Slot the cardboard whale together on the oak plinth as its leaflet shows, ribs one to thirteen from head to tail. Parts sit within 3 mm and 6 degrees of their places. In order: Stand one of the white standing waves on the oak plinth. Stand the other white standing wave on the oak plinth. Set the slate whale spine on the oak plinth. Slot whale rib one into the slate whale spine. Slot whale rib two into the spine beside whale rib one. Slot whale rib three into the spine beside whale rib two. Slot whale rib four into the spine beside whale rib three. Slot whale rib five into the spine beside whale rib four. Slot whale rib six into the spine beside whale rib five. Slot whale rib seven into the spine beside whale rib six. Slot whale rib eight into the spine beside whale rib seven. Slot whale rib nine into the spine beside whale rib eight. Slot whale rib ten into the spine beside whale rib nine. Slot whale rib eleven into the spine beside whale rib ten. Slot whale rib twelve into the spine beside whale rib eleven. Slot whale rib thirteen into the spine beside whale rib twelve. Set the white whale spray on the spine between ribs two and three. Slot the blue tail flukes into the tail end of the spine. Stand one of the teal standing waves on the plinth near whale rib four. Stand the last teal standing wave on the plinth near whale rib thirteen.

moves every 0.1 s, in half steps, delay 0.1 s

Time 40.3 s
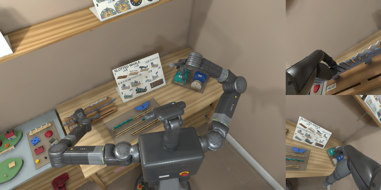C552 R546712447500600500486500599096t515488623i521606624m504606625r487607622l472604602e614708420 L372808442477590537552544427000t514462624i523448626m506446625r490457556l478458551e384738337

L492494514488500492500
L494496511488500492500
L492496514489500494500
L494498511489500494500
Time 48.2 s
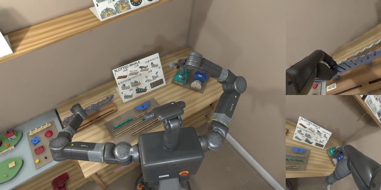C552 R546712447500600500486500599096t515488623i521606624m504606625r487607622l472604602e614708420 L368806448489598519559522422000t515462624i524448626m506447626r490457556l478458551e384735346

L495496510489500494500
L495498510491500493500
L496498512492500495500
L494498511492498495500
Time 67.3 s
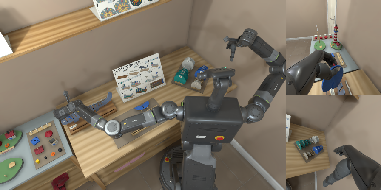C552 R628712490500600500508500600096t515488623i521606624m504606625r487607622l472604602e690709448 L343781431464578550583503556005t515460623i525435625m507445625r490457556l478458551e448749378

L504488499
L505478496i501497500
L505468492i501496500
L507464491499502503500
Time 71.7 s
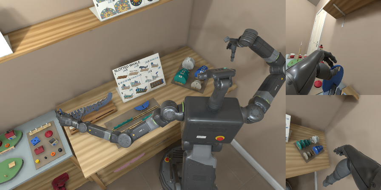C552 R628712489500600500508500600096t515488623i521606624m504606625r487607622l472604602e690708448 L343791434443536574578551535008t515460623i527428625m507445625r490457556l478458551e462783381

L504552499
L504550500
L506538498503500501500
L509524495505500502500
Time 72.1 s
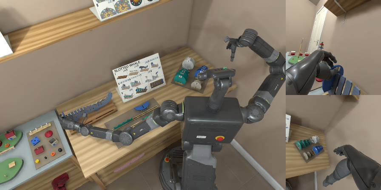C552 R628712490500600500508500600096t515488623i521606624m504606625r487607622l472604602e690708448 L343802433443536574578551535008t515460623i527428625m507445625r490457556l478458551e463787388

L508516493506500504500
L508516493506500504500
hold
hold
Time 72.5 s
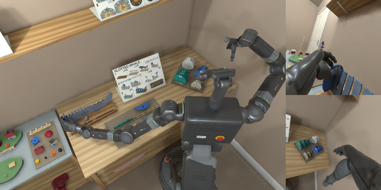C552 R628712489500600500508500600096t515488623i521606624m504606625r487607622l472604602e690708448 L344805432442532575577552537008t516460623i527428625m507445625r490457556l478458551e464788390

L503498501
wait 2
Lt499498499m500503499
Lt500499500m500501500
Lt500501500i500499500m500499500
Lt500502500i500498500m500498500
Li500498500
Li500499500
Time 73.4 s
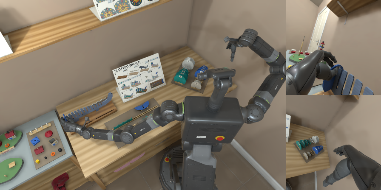C552 R628712489500600500508500600096t515488623i521606624m504606625r487607622l472604602e690708448 L344806431442532575577552537012t516462623i527427625m507443626r490457556l478458551e464788390

Li500502500
Li500504500
Li500505500
Li500505500
Li499504500
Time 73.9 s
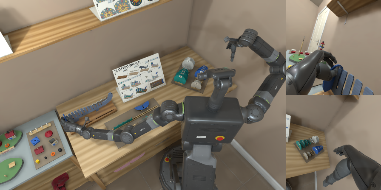C552 R628712489500600500508500600096t515488623i521606624m504606625r487607622l472604602e690708448 L344805432442532575577552537010t516462623i527432625m508443626r490457556l478458551e464788390

Li499504500
Li499504500
hold
Li500501500
L503498501
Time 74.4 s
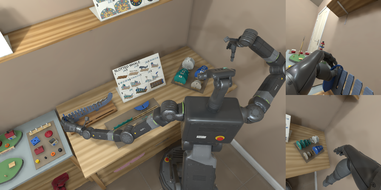C552 R628712489500600500508500600096t515488623i521606624m504606625r487607622l472604602e690708448 L344805431442532575577552537008t516462623i526436625m508443626r490457556l478458551e464788390

L503496501i500501500
L502492499
L504484499t500502500m500498500r500501501l500500501
L506476498t499505501i499500500m500494500r500502504
L509460495t499506501m499494500r500501503l501502505
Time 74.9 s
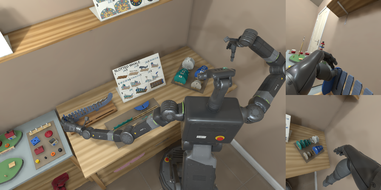C552 R628712490500600500508500600096t515488623i521606624m504606625r487607622l472604602e690708448 L344804431442532575577552537008t516462623i526437625m508442626r490457556l478458551e464788389

L507442491499500498500t500505501i498500500r500501506l500501503
L509424486495496491500t500504501r500501505l501503504
L511412485491492482500i499500500r500500504l501502503
L519404488485486472500r500500502l501501503
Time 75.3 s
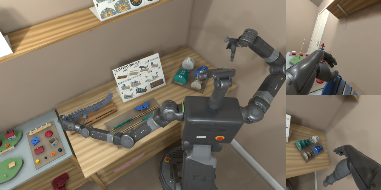C552 R628712490500600500508500600096t515488623i521606624m504606625r487607622l472604602e690709448 L345793429442536574578549537018t515469624i524437625m507436626r490459563l479461556e465785375

L528406496482484464500r500500502e474392405
L536432510485492472500e478402431
L543462522490506485500l500500501e492438456
L564480538493520492500r500501501e507458457
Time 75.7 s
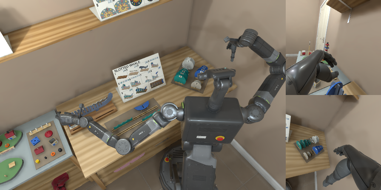C552 R629712489500600500508500600096t515488623i521606624m504606625r487607622l472604602e690708448 L351778428446553565584537539019t515470625i524437625m507436626r490459565l479461558e462768361

L590486551493532494500e516458447
L614492561493538494500r500500501e516452447
L624498566493542492500e516448451
L626502572491542493500e509442462
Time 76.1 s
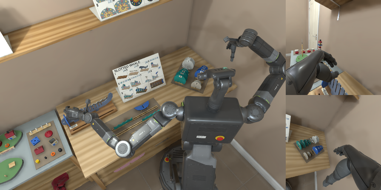C552 R628712490500600500508500600096t515488623i521606624m504606625r487607622l472604602e690709448 L366776437460558571591535522019t515470625i524437625m507436626r490460566l479461559e464762353

L627506573491544493500e503440473
L625508574489544494500
L625508574490544495500
L627506573490544495500
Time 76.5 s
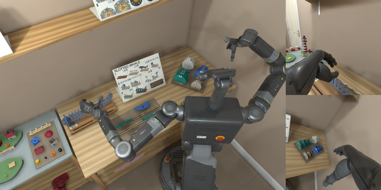C552 R628712489500600500508500600096t515488623i521606624m504606625r487607622l472604602e690708449 L395778452487565575595530490019t515470625i524437625m507436626r490460566l479461559e465749347

L627508573490544495500
L627508573490542497500
L626508576490542497500
L626508576489542498500
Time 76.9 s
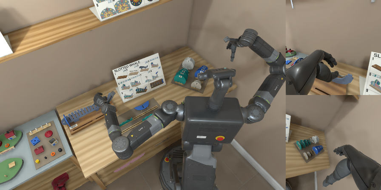C552 R628712489500600500508500600096t515488623i521606624m504606625r487607622l472604602e690708449 L420780466510570571588527462019t515470625i524437625m507436626r490460566l479461559e461740350

L626508576489544498500
L627508575489544500500
L627510575490542502500
L627508575488542502500
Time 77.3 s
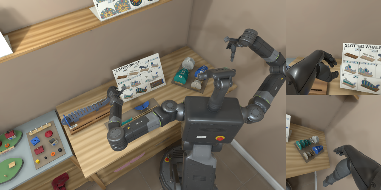C552 R628712489500600500508500600096t515488623i521606624m504606625r487607622l472604602e690708448 L446783480529575559573522436019t515470625i524437625m507436626r490460566l479461559e454733362

L627508575488542502500
L627510575488542502500
L628510577491542504500
L627508575491542504500
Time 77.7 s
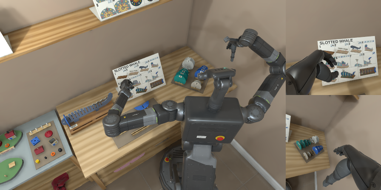C552 R628712490500600500508500600096t515488623i521606624m504606625r487607622l472604602e690708448 L471785494543580543552517416019t515470625i524437625m507436626r490460566l479461559e447730382

L629508575491540505500
L629508575491540505500
L630508576492542507500
L627508575492542507500
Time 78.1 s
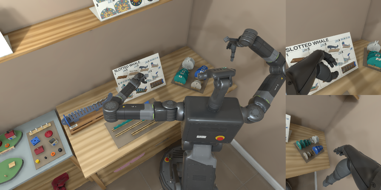C552 R628712490500600500508500600096t515488623i521606624m504606625r487607622l472604602e690708448 L497787508550583524526513404019t515470625i524437625m507436626r490460566l479461559e445736408

L629508575492542507500
L630508572493540509500e546534641
L630510572493540509500e558522639
L630508572495540510500e574520637
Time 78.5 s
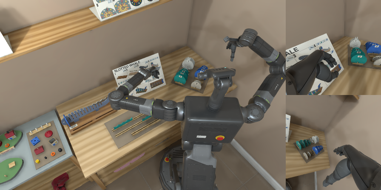C552 R628712490500600500508500600096t515488623i521606624m504606625r487607622l472604602e689708448 L522790522549587505497507400019t515470625i524437625m507436626r490460566l479461559e453743435

L631510574495542510500e590524633
L630512572497540510500e604522625
L630518570497540510500e615520614
L610530558499534509500
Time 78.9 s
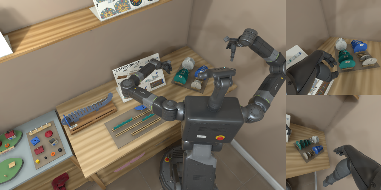C552 R628712490500600500508500600096t515488623i521606624m504606625r487607622l472604602e689708449 L547793536543590488469503405019t515470625i524437625m507436626r490460566l479461559e473748460

L585544542500526506500
L545556523501514504500
L516560507
L497550499
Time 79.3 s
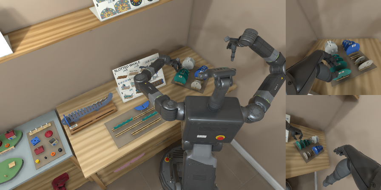C552 R629712490500600500508500600096t515488623i521606624m504606625r487607622l472604602e689708449 L562802544536591481454500411019t515470625i524437625m507436626r490460566l479461559e487754469

L497534497
L499516498
hold
hold
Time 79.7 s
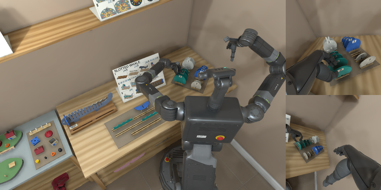C552 R629712490500600500508500600096t515488623i521606624m504606625r487607622l472604602e689708448 L562809544537591482454501411019t515470625i524437625m507436626r490460566l479461559e487756468

hold
hold
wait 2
L499498496
hold
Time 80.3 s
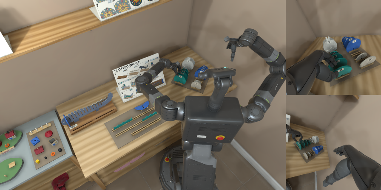C552 R629712490500600500508500600096t515488623i521606624m504606625r487607622l472604602e689708448 L562809544537591482454501411019t515470625i524437625m507436626r490460566l479461559e487756468

hold
hold
L499514498t500496500i500502500m500504500
L499528498498498501500t500494500i500504500m500506500
L499532498t500494500i500505500
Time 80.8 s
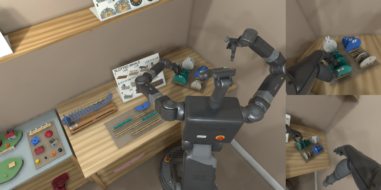C552 R629712490500600500508500600096t515488623i521606624m504606625r487607622l472604602e689708449 L561811544537591482454501411015t515468625i524438625m507438626r490460566l479461559e487758468

L500522500t500494500i500505500m500506500
Lt500495500i500505500m500506500
L499500498t500495500i500505500m500506500
Lt500499499i500505500m500501499
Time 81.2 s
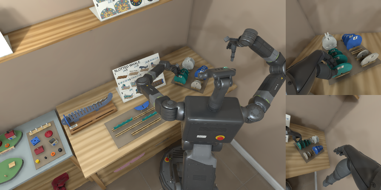C552 R629712490500600500508500600096t515488623i521606624m504606625r487607622l472604602e689708449 L561815544537591481455500411004t515463625i524444625m507444626r490460566l479461559e488759468

Li500506500
Lt500491498i499502499m499505498r500500499
Lt501486496i499502498m499507498r500500497l500499498
L501488497t501482495i498503497m499508497l501500497
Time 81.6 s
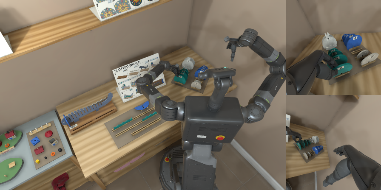C552 R629712490500600500508500600096t515488623i521606624m504606625r487607622l472604602e689708449 L561815544537591481455500411003t515464625i525446626m507445625r490460566l479461559e488759468

L499476498t501485495i498505498r500500497l501499497e497482503
L492448495501498502500i498506498r500500497l501499497
L480428486500494500500r500500497
L447418469500482500500r500500497l500500498
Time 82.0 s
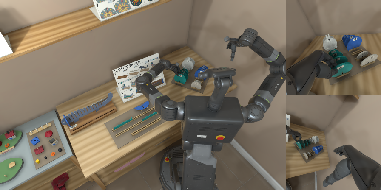C552 R629712490500600500508500600096t515488623i521606624m504606625r487607622l472604602e690708448 L561811544536591481455500411001t515461625i523445626m506445626r490460562l479460556e487756468

L413424452500470500500r500500497l500500498
L387434441500462500500
L381448434500458500500r500499497l500499498
L378458433500458500500
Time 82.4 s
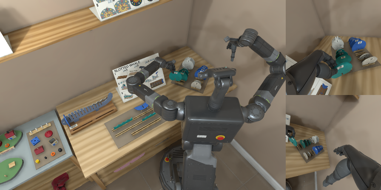C552 R629712490500600500508500600096t515488623i521606624m504606625r487607622l472604602e690708448 L543795535539591490475500403001t515461625i523445626m506446626r490460559l479460553e465746453

L378462433500456500500e420466392
L378466433500456500500m500509496r499499499l500499499
L380470433500456500500
L377472431498458501500
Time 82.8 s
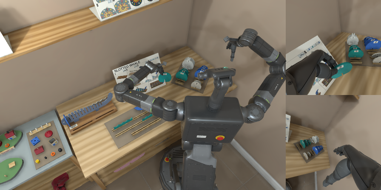C552 R628712490500600500508500600096t515488623i521606624m504606625r487607622l472604602e689708449 L519788522540591503505501400001t515461625i523445626m507446626r490458557l478459551e451740431

L377472431498458501500r500499499
L375472432498456501500
L377474431500456500500
L380474433500456500500
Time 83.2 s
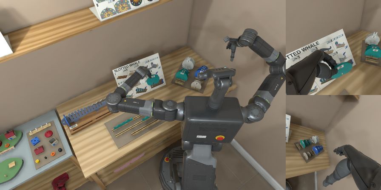C552 R628712490500600500508500600096t515488623i521606624m504606625r487607622l472604602e689708449 L494783509538591515535501406001t515461625i523445626m507446626r490458556l478458551e445735407

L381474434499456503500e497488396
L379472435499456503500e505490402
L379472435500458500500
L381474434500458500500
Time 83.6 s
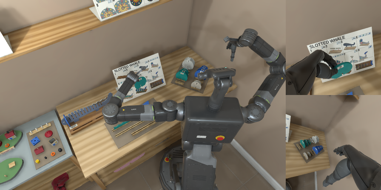C552 R628712490500600500508500600096t515488623i521606624m504606625r487607622l472604602e690708448 L469778497531591526561501421001t515461625i523445626m507446626r490457556l478458551e446733387

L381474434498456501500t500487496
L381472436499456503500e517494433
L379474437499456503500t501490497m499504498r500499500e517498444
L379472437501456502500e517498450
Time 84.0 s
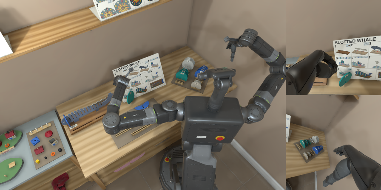C552 R628712490500600500508500600096t515488623i521606624m504606625r487607622l472604602e690708448 L445773484522592533581501442000t516457624i523447625m507449625r490457556l478458551e449731373

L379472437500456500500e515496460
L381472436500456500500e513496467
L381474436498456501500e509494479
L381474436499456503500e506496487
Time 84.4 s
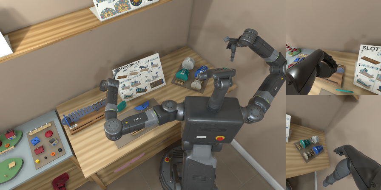C552 R628712490500600500508500600096t515488623i521606624m504606625r487607622l472604602e690709448 L420768472512591539595501469000t516456624i523447625m506449625r490457556l478458551e452730367

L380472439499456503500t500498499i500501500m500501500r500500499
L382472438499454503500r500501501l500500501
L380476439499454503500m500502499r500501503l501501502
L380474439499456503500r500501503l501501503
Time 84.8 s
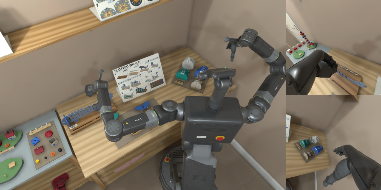C552 R628712489500600500508500600096t515488623i521606624m504606625r487607622l472604602e690708448 L399764460501592540600501495000t516457624i523446625m506449625r490457556l478458551e452729366

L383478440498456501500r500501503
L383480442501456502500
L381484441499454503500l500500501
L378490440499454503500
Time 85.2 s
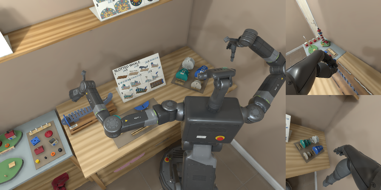C552 R628712489500600500508500600096t515488623i521606624m504606625r487607622l472604602e690708448 L371759446487592538596502528000t516457624i523447625m506449625r490459560l479459554e449728374

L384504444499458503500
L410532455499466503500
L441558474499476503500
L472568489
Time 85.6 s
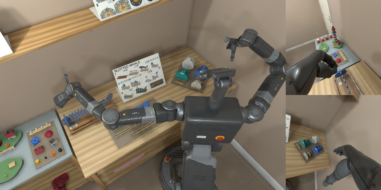C552 R628712490500600500508500600096t515488623i521606624m504606625r487607622l472604602e690708448 L350763435478592533585502552000t516457624i523447625m506449625r490459560l479459554e446729387

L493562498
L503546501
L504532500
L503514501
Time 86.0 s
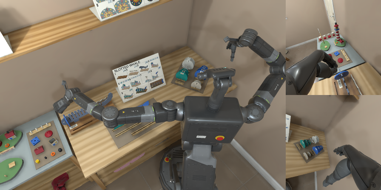C552 R628712490500600500508500600096t515488623i521606624m504606625r487607622l472604602e690708448 L348774434476592532584503555000t516457624i523447625m506449625r490459560l479459554e446731387

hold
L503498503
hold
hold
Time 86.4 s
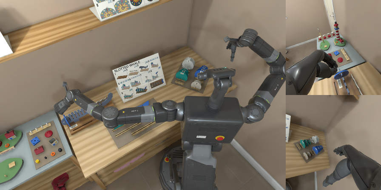C552 R628712490500600500508500600096t515488623i521606624m504606625r487607622l472604602e690708448 L348776435476592532584503555000t516457624i523447625m506449625r490459560l479459554e446731387

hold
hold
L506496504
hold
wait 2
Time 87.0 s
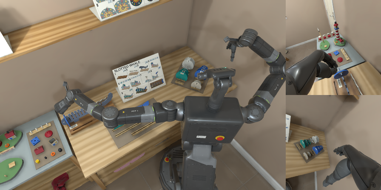C552 R628712490500600500508500600096t515488623i521606624m504606625r487607622l472604602e690708448 L348776435476592532584503555000t516457624i523447625m506449625r490459560l479459554e446731387

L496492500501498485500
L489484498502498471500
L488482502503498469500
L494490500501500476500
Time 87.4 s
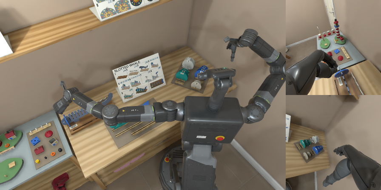C552 R628712489500600500508500600096t515488623i521606624m504606625r487607622l472604602e690708448 L347774434487594533583492555000t516457624i523447625m506449625r490459560l479459554e445733399

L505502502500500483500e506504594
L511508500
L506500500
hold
